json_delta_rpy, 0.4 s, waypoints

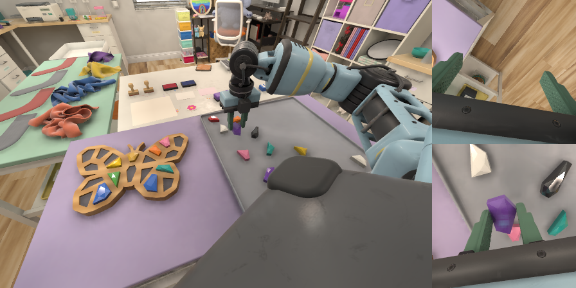R 467 -401 80, 0 0 -100, -43 -90 0, 34. L 414 335 286, 0 0 -100, 0 100 0, 110. Base. Head -43 46. Camera 198 -55 431, 51 -47 -72, -68 -73 0

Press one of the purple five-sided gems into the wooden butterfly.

{"right": {"position": {"x": 100.7, "y": 125.1, "z": -2.8}, "rotation": {"roll": -0.3, "pitch": -0.5, "yaw": 0.4}, "grip": 0.23}, "left": {"position": {"x": -0.2, "y": 0.1, "z": 0.0}}, "base": {"forward": -0.1, "left": -0.1, "turn_left": 0.0}, "head": {"pan": 0.1, "tilt": 0.0}}
